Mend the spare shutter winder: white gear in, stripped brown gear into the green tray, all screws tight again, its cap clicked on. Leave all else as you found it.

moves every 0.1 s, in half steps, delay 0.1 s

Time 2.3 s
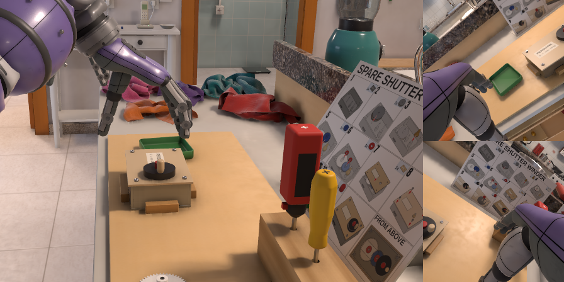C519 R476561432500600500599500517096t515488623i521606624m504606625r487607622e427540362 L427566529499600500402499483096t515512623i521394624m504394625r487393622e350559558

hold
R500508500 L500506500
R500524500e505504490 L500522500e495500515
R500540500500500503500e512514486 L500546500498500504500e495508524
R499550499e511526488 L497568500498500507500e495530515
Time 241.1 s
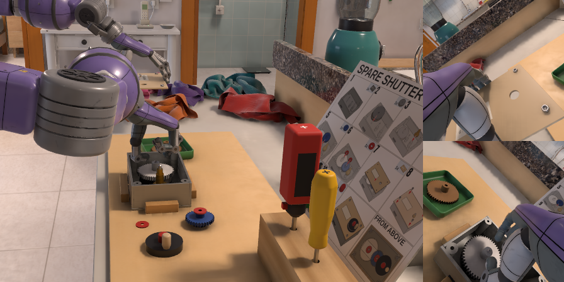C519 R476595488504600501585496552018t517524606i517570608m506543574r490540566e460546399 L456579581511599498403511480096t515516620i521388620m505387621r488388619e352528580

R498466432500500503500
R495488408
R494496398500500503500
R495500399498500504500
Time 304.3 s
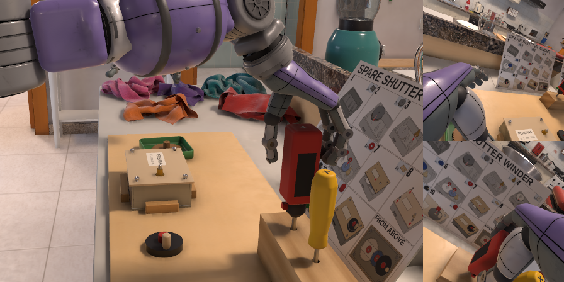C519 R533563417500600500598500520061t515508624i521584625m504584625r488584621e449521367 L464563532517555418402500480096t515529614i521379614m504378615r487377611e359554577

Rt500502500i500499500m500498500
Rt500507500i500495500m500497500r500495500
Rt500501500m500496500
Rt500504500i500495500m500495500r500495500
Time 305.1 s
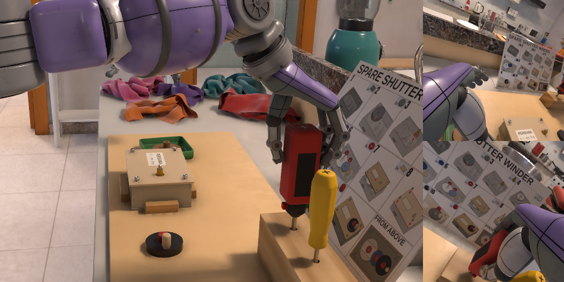C519 R533563417500600500598500520043t515518624i521575625m504577625r488575622e449521367 L464563532517555418402500480096t515529614i521379614m504378615r487377611e359554577

Rt500499500i501500500m500495500r500495500
Rm500495500r500501500
Rm500495500r500501500
Rt500509499i500496500m500499500r500499500
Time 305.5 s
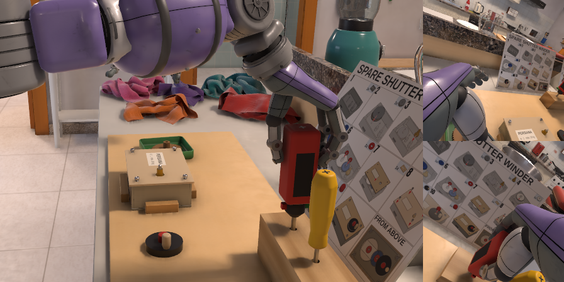C519 R533563417500600500598500520041t515517625i521573625m504572625r488571622e449521367 L464563532517555418402500480096t515529614i521379614m504378615r487377611e359554577

Rt502526494i499486497m500495498r500497499
Rt504540487i499478494m500490496r500494499
Rt504543483i499476492m500486495r500493498
Rt504543483i499474492m500485495
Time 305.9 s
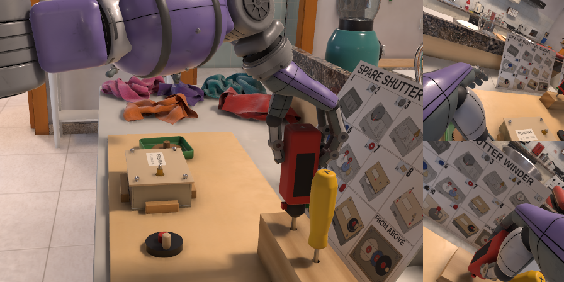C519 R533563417500600500598500520037t516520624i521572625m504572625r487572621e449521367 L464563532517555418402500480096t515529614i521379614m504378615r487377611e360554577

Ri499474491
Rt503542483r501494499
hold
hold
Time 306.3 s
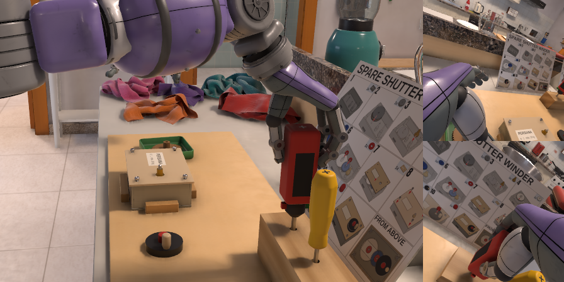C519 R533563417500600500598500520036t516521624i520571625m503571625r487570621e449521367 L464563532517555418402500480096t515529614i521379614m504378615r487377611e359554577

R500470500 Lt500495503i500506504m500506504r500506504
R500438500 Lt500488507i500511508m500512508r500511508
R500418500 Li500512508m500512508r500512508
R497416503499502499500 Li500512507m500512506r500512507
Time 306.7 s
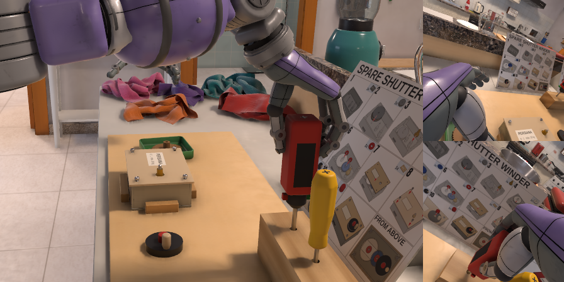C519 R533558417499600500598501520036t516521624i520571625m503571625r487570622e449519367 L464563532517555418402500480096t515524616i521383618m504383619r487382615e360554577

R485424519 Li500514505m500513503r500513504
R470438538t501542483 Lt500496502i500513503m500512502r500512502
R449464560e494472505 Lt500494502m500506500r500506500
R435486578500500500500e497480506 L502498493t500490503m500504500r500504500
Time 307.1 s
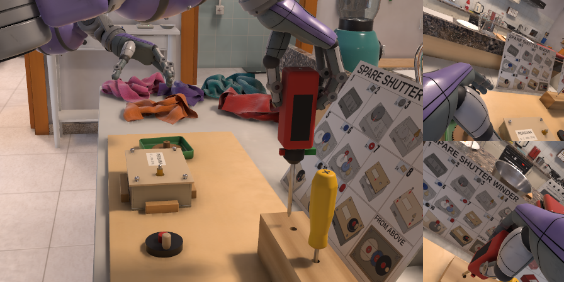C519 R530542420500600500598500519036t516521624i520571625m503571625r487570622e449512370 L464563532517555418402500480096t515516621i520400626m504399625r488398622e360554577

R431500584e498480510 L516490458499504501500t500489502r500502500
R431502584e502484514 L534482421499506501500t500499500i500502500
R431500582e507484523 L542478403499506499500t500497501i501500500
R429500583501502501500e510482532 L542478397499506499500t500498500
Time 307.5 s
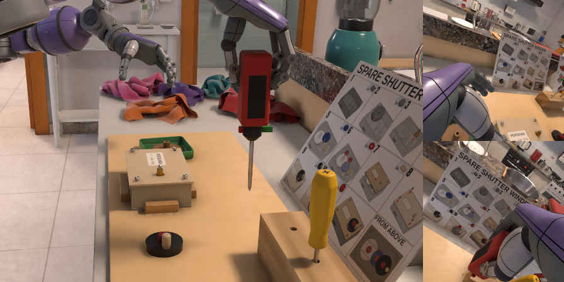C519 R515541438501600500598499519036t516521624i520571625m503571625r487570622e448508372 L468561523515554417402499482087t515505624i520404626m504403625r488402622e366556577

R431500584e511480539 L542478397500508500500t500496501
R431500584e512478546 L540478401500506500500i500499500
R431500584e512476552 L533482408500504500500
R428500584e511476557 L525488415
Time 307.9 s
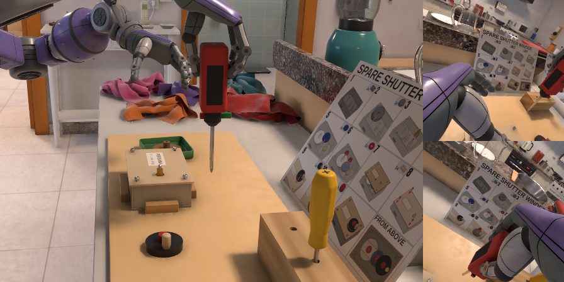C519 R500542455500600501598500518036t516521624i520571625m503571625r487570622e451504380 L477556502510554416401499487085t515503624i521404626m504403625r488402622e387564571

R428500587e511476568 L518494422499502499500
R434500579t500542483m501485495e508480566 L513498434
R458500549e504486543 L508500461
R485498516
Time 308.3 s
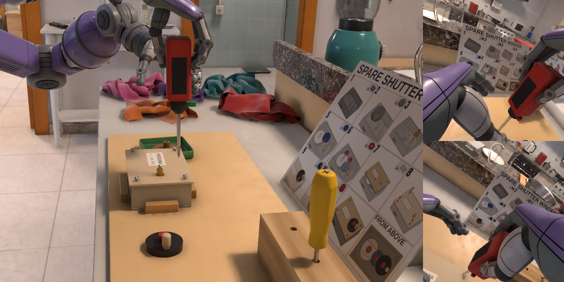C519 R484542475500600500598500518036t515521624i520571625m503571625r487570622e453498394 L482555484509553416401500489085t515503625i521403626m504403625r488402622e401567562

hold
L500500500
L500502497
L501516483500496500500
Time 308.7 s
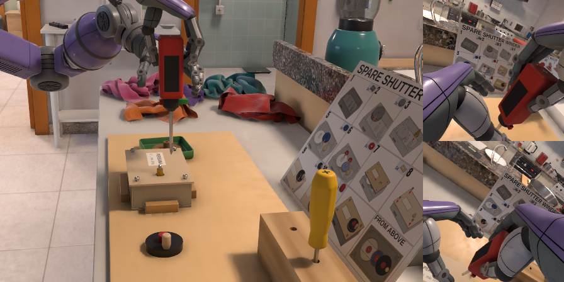C519 R483542475500600501598500518036t515521624i520571625m503571625r487571622e453498394 L482555483509554416401500489085t515503625i521403626m504403625r488402622e401568562

L500532467501494499500
L501534459501496499500
R500498500500502500500 L499528463
L488516475
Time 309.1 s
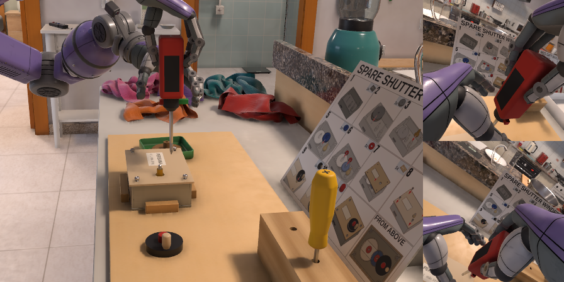C519 R483542475500600501598500518036t515521624i520571625m503571625r487571622e453498394 L482560478512554417401500486085t515503625i521403626m504403625r488402622e403571559

L479506489
L476502495
L478500496
L485500498
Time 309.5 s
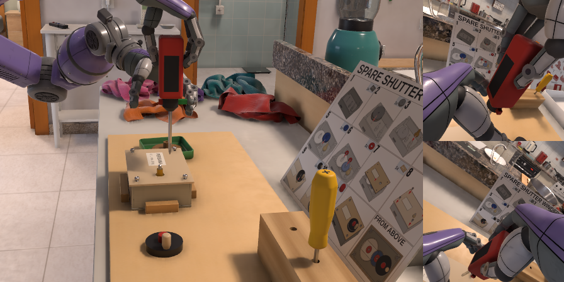C519 R483542475500600501599500517036t515520624i520571625m503571626r487571622e453498395 L479562474512554417401500486087t515503625i521400625m504403625r488402622e402574558

Li500505501
L511500501i500505501
L524498505
L522488521
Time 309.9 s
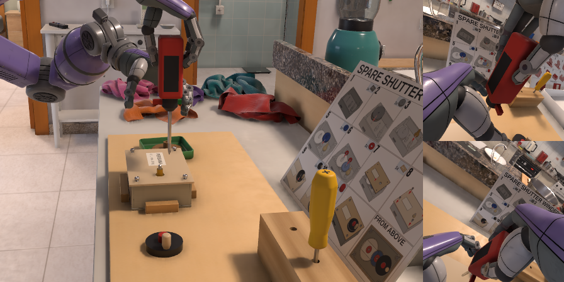C519 R483542475499600501599500517036t514520624i521571625m504571626r487571622e453498395 L478562474512554417401500486085t515503625i521403625m504403625r488402622e401574558

L511478536i500499500
L501472545
L496472544
L499482528
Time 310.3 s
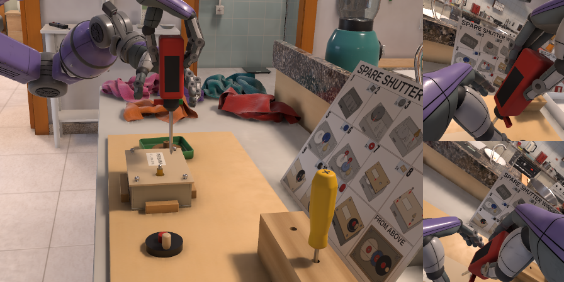C519 R484542475500600501599500517036t514520624i521571625m504571626r487571622e453498395 L481558481512554417401500486085t515503625i521404626m504403625r488402622e401570561

hold
L500498500
hold
hold
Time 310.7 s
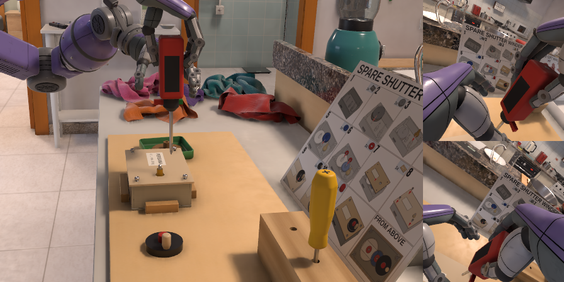C519 R484542475500600501599500517036t514520624i521571625m504571626r487571622e453498395 L481556484512554417401500486085t515503625i521404626m504403625r488402622e400568563

hold
R522506480499510501500 L488506538500498500500
R543514461497520503500 L475512574500496500500
R540520464497520503500 L470512592
R525520477499512501500 L470512592500498500500
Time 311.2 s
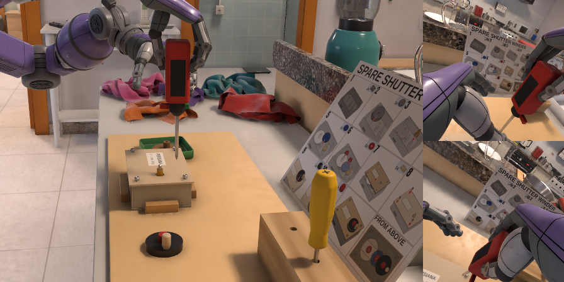C519 R489544470499600500600501508036t514520624i521571625m504571626r487571622e453500393 L477557494513554417401500484085t515503625i521404626m504403625r488402622e388566569

R510514491500506500500 L471512591500498500500
R503504497500502500500 L470512592501496501500
L470512592
L470512589500498500500
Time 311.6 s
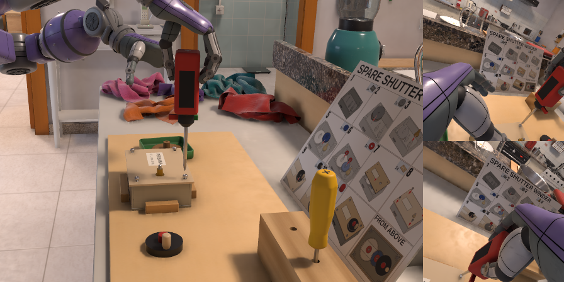C519 R491547468498600500600502504036t514520624i521571625m504571626r487571622e454501392 L472559511515554417402500482085t515503625i521404626m504403625r488402622e375560575

L470514589500496500500
L472512582
Rt503543483i500476492m501485494r500493498 L482506551
hold
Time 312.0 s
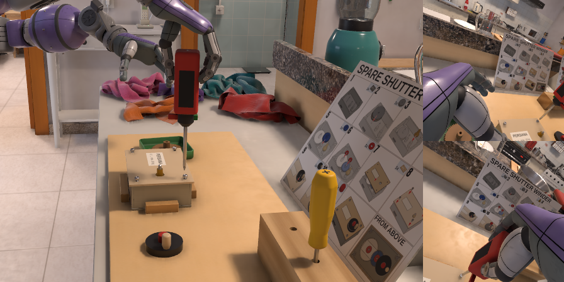C519 R491547468498600500600502504036t514520624i521571625m504571626r487571622e454501392 L465562530517554418402500480085t515503625i521404626m504403625r488402622e361550578

hold
hold
R501502499
R503504497
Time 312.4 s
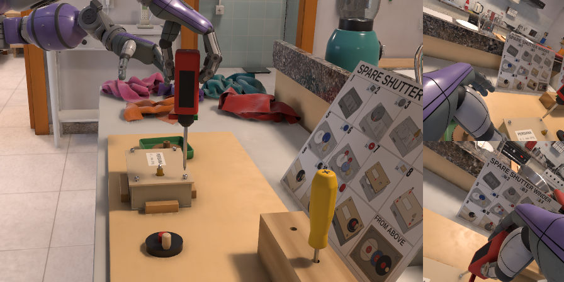C519 R491547468498600500600502504036t514520624i522570625m504571625r487571622e454501392 L464562532517554418402500480085t515503625i521404626m504403625r488402622e359549579

R502506496 L500500500
R500506497
R500510500
R500512500
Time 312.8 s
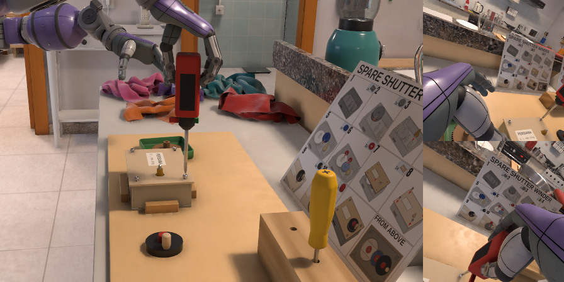C519 R492549468498600500600502504036t514520624i522570625m504571625r487571622e454502392 L464562532517554418402500480085t515503625i521404626m504403625r488402622e359549579

R500514500
R500514500
hold
Rt504543483
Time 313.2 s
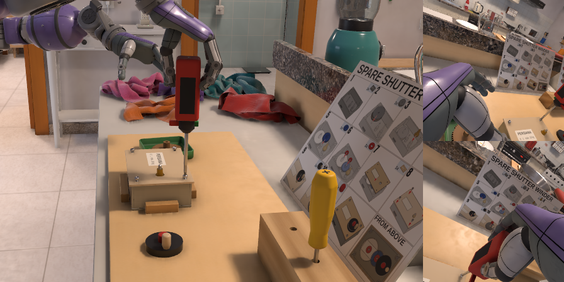C519 R492550468499600500600501504036t514520624i522570625m504571625r487571621e454503392 L464562532517554418402500480085t515503625i521404626m504403625r488402622e359549579

hold
hold
hold
hold
